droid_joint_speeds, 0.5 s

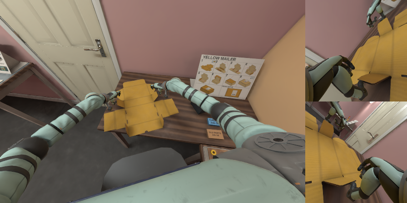R joints 38 35 -39 71 75 -40 -11, 580 -170 861, 19 14 -97, 75 61 24, 23, tips 12 17 89, 13 68 91, 5 36 63. L joints 43 35 -52 73 59 -33 13, 575 115 858, 19 -14 -97, -78 58 -24, 25, tips 15 -14 90, 13 -68 91, 5 -37 63. Torso joints 334. Base. Head -14 52. Camera 84 -19 1454, 56 -15 -81, -24 -97 1

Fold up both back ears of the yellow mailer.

[0.00, 0.00, 0.00, 0.00, -0.02, 0.00, 0.02, 0.61, 0.005, -0.010, 0.002, 0.000, 0.000, 0.000, 0.000, 0.000, 0.000, 0.00, 0.00, 0.00, 0.00, 0.00, -0.01, 0.00, 0.63, -0.003, 0.008, 0.001, 0.000, 0.000, 0.000, 0.000, 0.000, 0.000, -0.001, 0.000, 0.000, 0.000, 0.00, 0.00]
